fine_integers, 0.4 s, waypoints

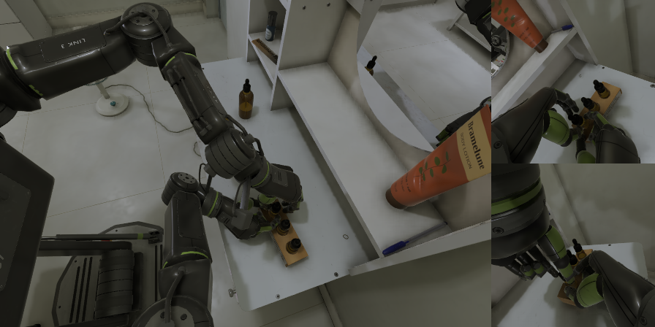R 550 17 39, 84 24 -48, 27 -96 1, 7, tips 16 33 123, 16 65 125, 7 45 62, -10 43 56, -22 41 51. L 557 18 72, 0 0 -100, -99 17 0, 27, tips 15 -26 124, 24 -68 126, 6 -67 125, -10 -40 65, -21 -39 58. Base. Camera 428 -161 594, 13 50 -86, 98 -19 4
55042,1696,3856,-25704,-3617,-15191,683,1564,3296,12300,1566,6484,12469,665,4473,6232,-1001,4310,5577,-2182,4134,5109,55657,1791,7220,20211,-24032,-28,2682,1490,-2564,12437,2403,-6764,12562,589,-6728,12485,-997,-3984,6477,-2136,-3944,5780,0,0,0

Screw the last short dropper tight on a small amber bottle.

55024,1605,3581,-25768,-3644,-15130,0,1861,7276,10108,2454,1964,9675,666,4476,6224,-1030,4253,5595,-2129,4092,5143,55705,1768,7257,28849,-12422,-17,2554,1476,-2712,12437,2403,-6617,12561,586,-6678,12483,-1002,-3992,6534,-2121,-3948,5888,-2,4,-1
